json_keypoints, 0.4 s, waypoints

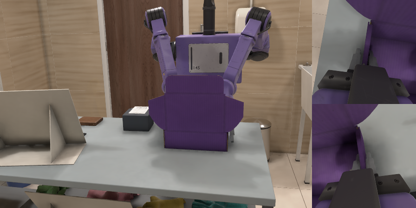R 579 -142 31, 58 -2 -82, -3 -100 0, 14. L 588 92 27, 55 5 -83, -5 -99 -9, 21. Base. Camera 1769 62 493, -94 -20 -26, -19 98 -4
{"right": {"points": [509.2, -139.2, 129.3, 579.1, -124.6, 31.4, 578.0, -158.8, 31.5]}, "left": {"points": [521.9, 86.0, 126.3, 587.4, 71.2, 24.7, 589.4, 112.3, 28.5]}, "base": [0.0, 0.0, 0.000]}

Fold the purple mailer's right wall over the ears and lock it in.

{"right": {"points": [511.4, -138.3, 112.4, 580.9, -124.3, 14.2, 580.0, -156.2, 14.2]}, "left": {"points": [522.2, 87.1, 113.5, 590.4, 72.9, 13.6, 592.3, 114.0, 17.6]}, "base": [-0.1, 0.0, 0.001]}
